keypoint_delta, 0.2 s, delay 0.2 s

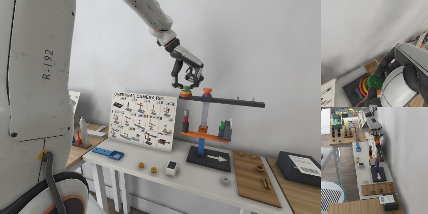R 122 131 663, -1 100 2, 99 1 14, 17, tips 24 40 154, 24 93 156, 9 64 89, -14 61 79, -31 60 72. Camera 481, 0 31 95, 100 -1 0

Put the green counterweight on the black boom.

R494504499526501503497498499t502515494i502487495m500500500r499500500l501500500
